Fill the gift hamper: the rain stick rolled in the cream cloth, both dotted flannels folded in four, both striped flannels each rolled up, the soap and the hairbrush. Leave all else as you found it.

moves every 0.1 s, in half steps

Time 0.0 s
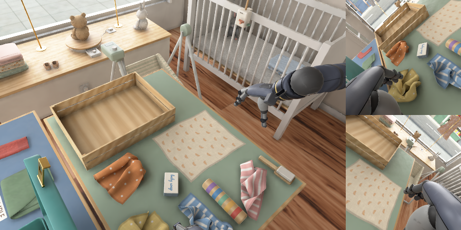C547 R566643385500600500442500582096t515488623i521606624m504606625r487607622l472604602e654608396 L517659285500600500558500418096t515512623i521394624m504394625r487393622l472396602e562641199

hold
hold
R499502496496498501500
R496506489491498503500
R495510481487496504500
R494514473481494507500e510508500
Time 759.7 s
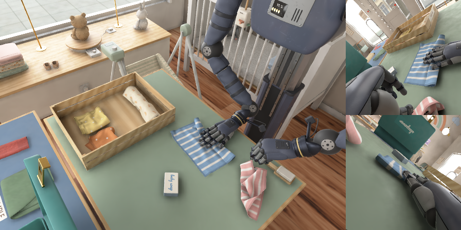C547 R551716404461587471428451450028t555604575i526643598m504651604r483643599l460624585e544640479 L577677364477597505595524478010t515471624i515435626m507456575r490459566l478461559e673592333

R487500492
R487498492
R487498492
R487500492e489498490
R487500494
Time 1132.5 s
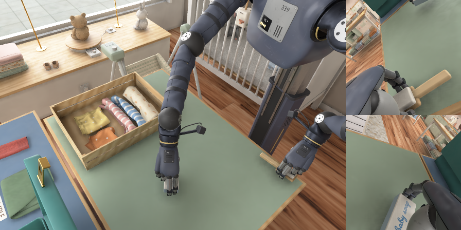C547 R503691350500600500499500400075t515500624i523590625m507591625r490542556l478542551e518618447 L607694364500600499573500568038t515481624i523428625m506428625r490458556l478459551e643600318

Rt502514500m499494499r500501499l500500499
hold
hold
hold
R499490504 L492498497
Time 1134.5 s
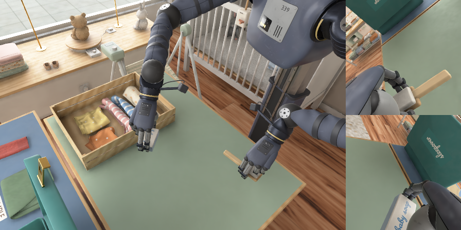C547 R481661373500600500475500403075t515500624i523590625m506590625r490543555l478542550e496605475 L565676354500600500572500570038t515481624i523428625m506428625r490458556l478459551e631596314

R448470544500514500500 L432464493500498500500
R450472546500514500500 L432464493
R448474546500514500500 L432464495500498500500
R448476544500514500500 L434464495e450498498
R446478544500514500500 L436466496e450494498
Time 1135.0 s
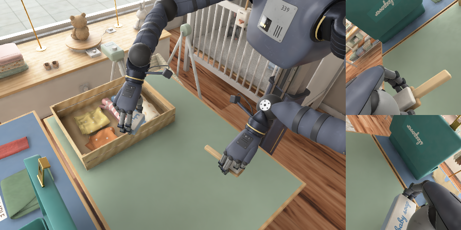C547 R467654385500600500462500407075t515500624i523590625m506590625r490543555l478542550e493602485 L547667352500600500571500571038t515481624i523428625m506428625r490458556l478459551e619597313

R446480542500514500500 L438466496
R448484542500514500500 L439466498
R450486543500514500500e493484527 L439466498
R450486543500514500500 L441468498
R448486542500514500500 L443468501t502487498r500499500l500499500
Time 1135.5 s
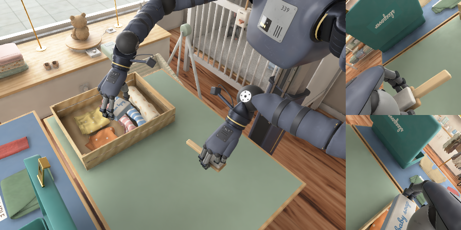C547 R453650396500600500451500413075t515500624i523590625m506590625r490543555l478542550e491598492 L531658352500600500571500571038t515481624i523428625m506428625r490458556l478459551e607596314

R449488540500514500500 L443468501
R446488542500512500500 L443468501
R449490540500512500500 L445470501
R446490542502512500500 L445470501e456488509
R446490542500514500500 L447470503e456488511
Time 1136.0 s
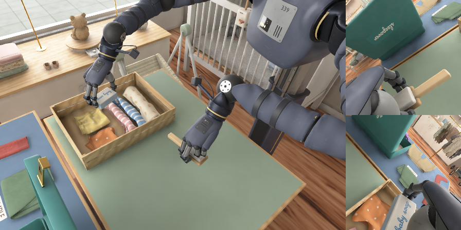C547 R439648407500600500441500419075t515500624i523590625m506590625r490543555l478542550e490597497 L516650352500600500571500571038t516480624i523428626m506428625r490457556l478458551e595594316

R447490540500514500500 L447468503e455488513
R447492540500512502500 L449468504e457488513
R445492540500512502500 L449468504
R443492541500512500500 L448470506
R445494540500512500500 L450472508
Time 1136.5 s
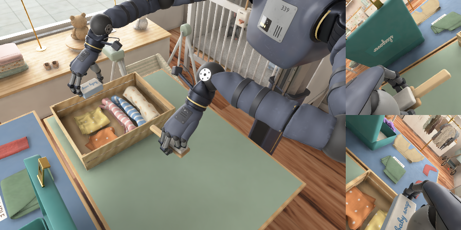C547 R424646417500600500432500427075t515500624i523590625m506590625r490543555l478542550e490595498 L502642353500600500571500571037t516480624i523428626m506428625r490457556l478458551e584591319

R449496536500512500500 L454472507
R454498533500510500500 L461476506
R463496526500508502500 L469480505
R475498518502506502500 L479484505
R489498508 L489492502
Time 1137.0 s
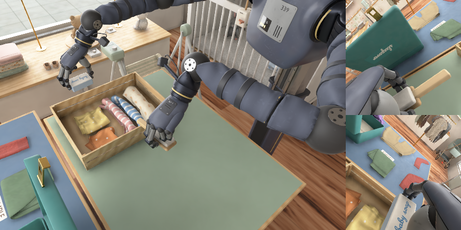C547 R414646424499600500426500432075t515500624i523590625m506590625r490543555l478542550e490594496 L493637354500600500571500571037t516480624i523428626m506428625r490457556l478458551e576589323

R498498502500502500500
hold
Rt499514501m501494500
hold
R500506502 L502506500t500488498m500505499
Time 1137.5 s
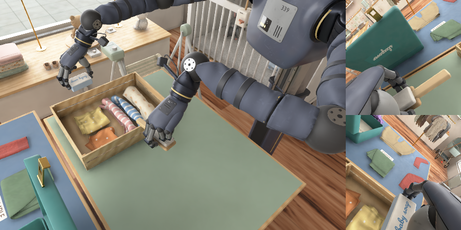C547 R414646424499600500426499433075t514500624i523590625m507591625r490543555l478542550e490594496 L493637354500600500571500571038t516480624i523428626m506428625r490457556l478458551e576589323

R500518500e498512500 L502520500e500514500
R502534500e498528500 L502534500500498500500e498530500
R500544500t502514501e500540500 L500544500e498542502
R500548500e500542498 L498548500e500544502
R500542500e500538498 L500542500e500540500
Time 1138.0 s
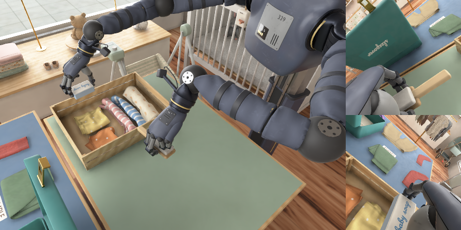C547 R414656424500600500426500433075t515500624i523590625m507591625r490543555l478542550e490601495 L493648354500600500570500571038t515480624i524428626m506428625r490457556l478458551e576597323

R502536500e500538500 L502536500e500536500
R502532500e500536500 L502532500e500534500
R502530500e500534500 L500530500e500532500
R500530500e498532500 L500530500e500532500
R500534500e498536500 L500536500e500536500
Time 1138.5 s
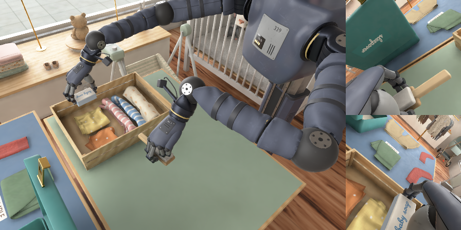C547 R414665424499600500426499433075t515500624i523590625m507590625r490543555l478542550e490611495 L493657354500600500570500571038t515480624i524428626m506428625r490457556l478458551e576606323

R500536500e500538500 L502538500e500540500
R500536500e500538500 L500536500e500538500
R502538500e500538500 L500536500e500538500
R502534500e500536500 L500534500e500536500
R500532500e500532500 L502532500e500534500
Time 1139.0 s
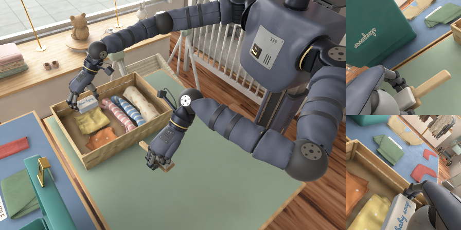C547 R414674424499600500426499433075t515500624i523590625m507590625r490543555l478542550e490621495 L493666354500600500570500571038t515480624i524428626m506428625r490457556l478458551e576617323

R500530500e498532500 L502530500e500532498
R500524500e498532502 L500524500e498530498
L500512500
hold
hold
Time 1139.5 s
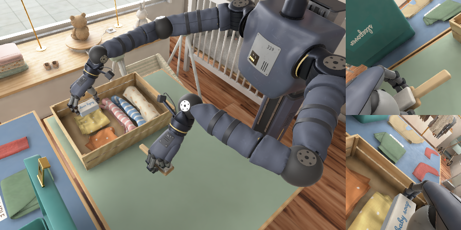C547 R414679424499600500426499433075t515500624i523590625m507590625r490543555l478542550e489627496 L493671354500600500570500571038t515480624i524428626m506428625r490457556l478458551e576622323

hold
Rt502514501m499494500
hold
R502506500
R502510500
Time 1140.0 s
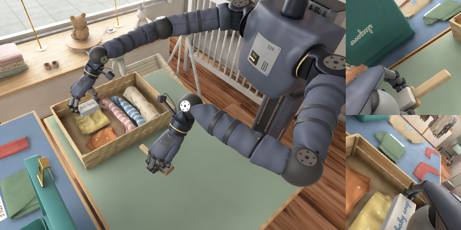C547 R414680424499600500426499433075t516500624i523590625m506590626r490543555l478542550e490627496 L493671354500600500570500571038t515480624i524428626m506428625r490457556l478458551e576622323

R502518502500502500500
R502522500500504500500
R502526500500504498500
R502526500
R502526502500502500500t500514500
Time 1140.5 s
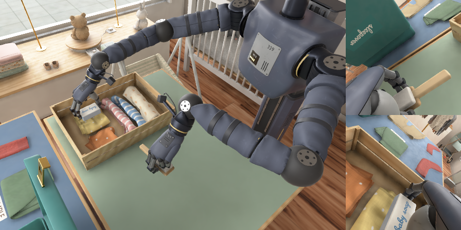C547 R414686424500600500424500435075t516500624i523590625m506590626r490543555l478542550e490630495 L493671354500600500570500571038t515480624i524428626m506428625r490457556l478458551e576622323

R500522502500504500500
R500520500
R502516500
R502514500
R500510500
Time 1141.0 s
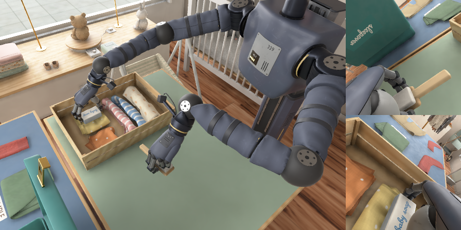C547 R414691425500600500423500436075t516500624i523590625m506590626r490543555l478542550e491632494 L493671354500600500570500571038t515480624i524428626m506428625r490457556l478458551e576622323

R500510500t499514501m501494500
R500508500
R500508500
hold
R502502500
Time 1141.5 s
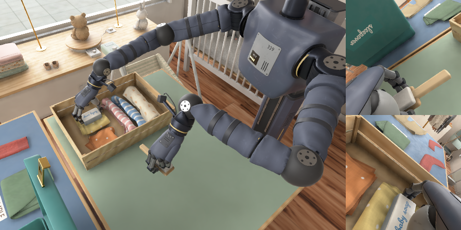C547 R414693425501600500423500436075t515500624i523590625m507591626r490543555l478542550e491633493 L493671354500600500570500571038t515480624i524428626m506428625r490457556l478458551e576622323

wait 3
R500500500
hold
hold
Rt502514500m499494499 Lt502488498
hold
hold
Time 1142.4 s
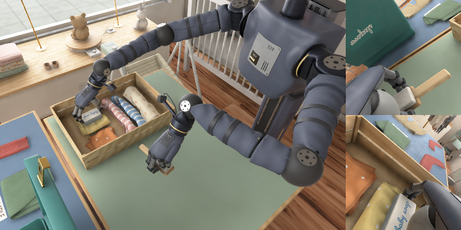C547 R414694425500600500423500436075t516500624i523590625m506590625r490543555l478542550e491633493 L493671354500600500570500571038t516480624i524428626m506428625r490457556l478458551e576622323

hold
Rt500511501i500494501m500495500
Rt500504500i500498500m500498500
Rt500499500i500501500m500501500
Rt500498500i500502500m500502500
Rt500497500i500503500m500503500
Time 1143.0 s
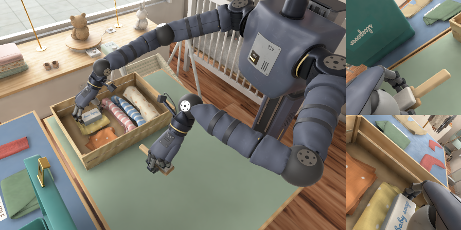C547 R414694425500600500423500436079t516498624i523592625m506592625r490543555l478542550e491633493 L493671354500600500570500571038t516480624i524428626m506428625r490457556l478458551e576622323

Rt500496500i500504500m500504500
Rt500494500i500508500m500509500r500499502l500499501
Ri500507500r500498506l501498505
Rt499498501r500499504l501499504
Rr500499506l501499506
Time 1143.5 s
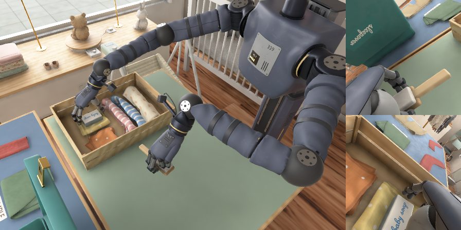C547 R414693425500600500423500436095t515491624i524601625m506601626r490541560l478540554e491633493 L493671354500600500570500571038t516480624i524428626m506428625r490457556l478458551e576622323

Rr500499505
Rr500499505l500499504
Rr500500502l500500502 Lt500488498i500506499
Rr500500501
hold
